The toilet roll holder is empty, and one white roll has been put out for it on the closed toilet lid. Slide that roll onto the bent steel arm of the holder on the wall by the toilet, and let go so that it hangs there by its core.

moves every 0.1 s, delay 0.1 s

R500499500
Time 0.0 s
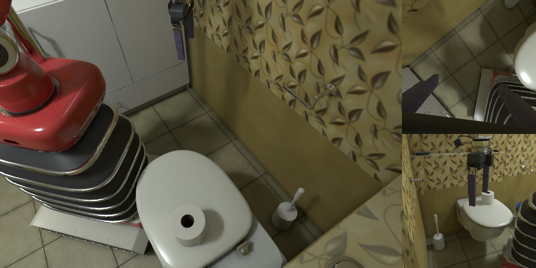C553 R480639463500600501476501403128

R503500494500501499500
R509501484501502498500
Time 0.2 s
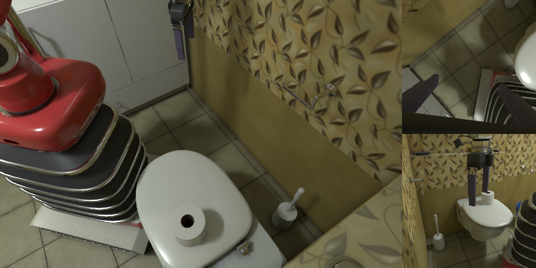C553 R481639461501600501475501403128

R514504473502503497500
R518507464502504496500
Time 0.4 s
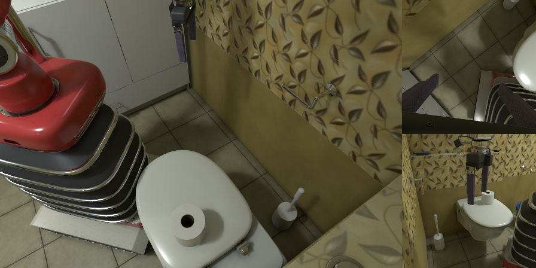C553 R484640455503600503473503404128

R520510457502505495500
R520511451502505494500
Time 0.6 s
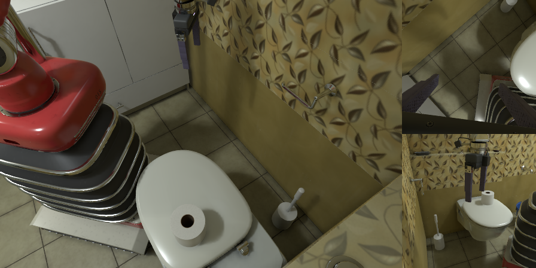C553 R488642448506600504471505405128

R519511448501505493500
R517511447501505493500
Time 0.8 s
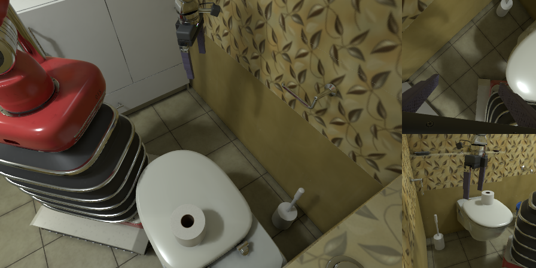C553 R493645434512599505467509406128

R515512446500505493500
R512512445500506493500
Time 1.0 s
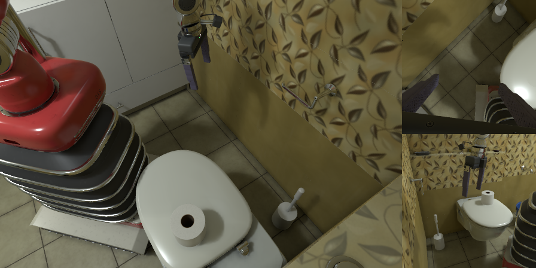C553 R496648423517598505464511407128

R510512446499506492500
R507513445499505492500
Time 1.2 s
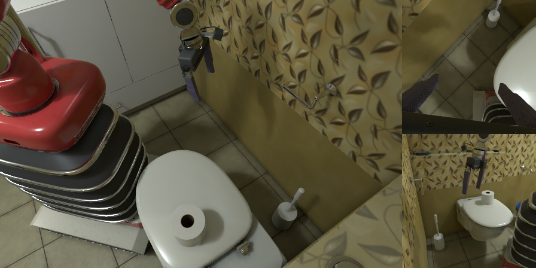C553 R498651412522597504460513409128

R505513445498505493500
R503513444498505493500
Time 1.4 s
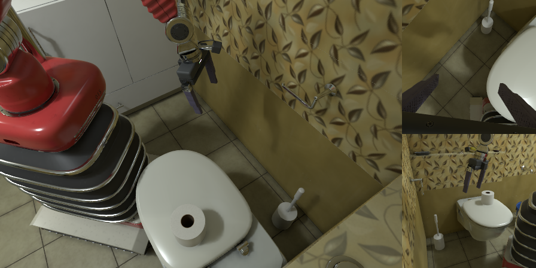C553 R499654400527596502458514410128

R500513444497505493500
R497513443497505492500
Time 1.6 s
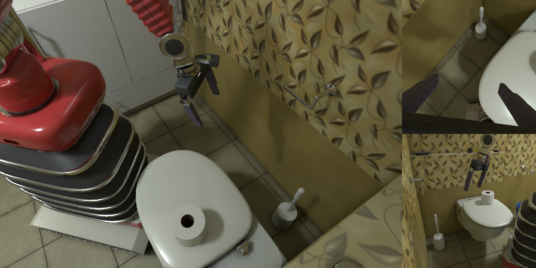C553 R499656391531595500456514411128

R495513444497505492500
R493513443496505492500
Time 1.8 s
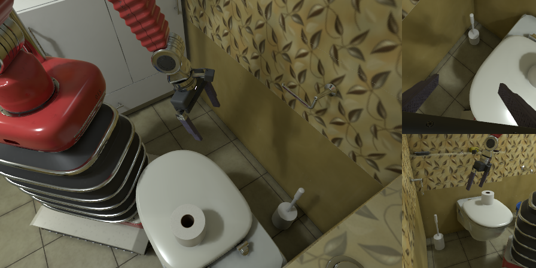C553 R498659380536593497453515413128

R491514442496505493500
R488514442495505493500
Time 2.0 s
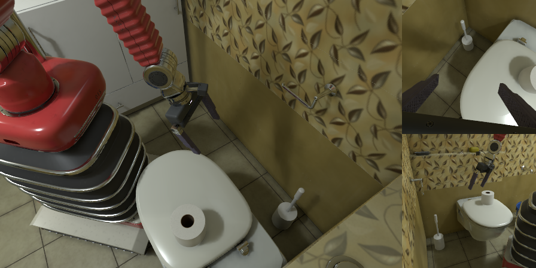C553 R496662368541591493451515414128

R485515444494505493500
R483515445493505493500
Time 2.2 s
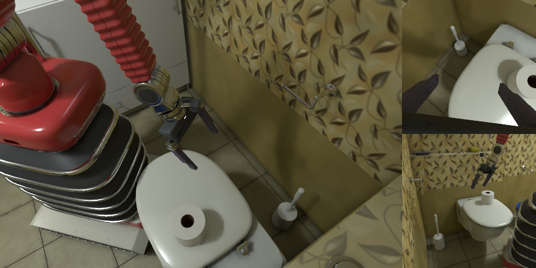C553 R493665357545589489449515415128

R481516447492505493500
R479516448491504493500
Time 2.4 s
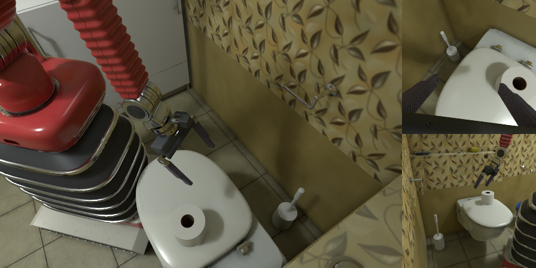C553 R488670343549585481447512416128

R477517450490504493500
R475518453490504493500
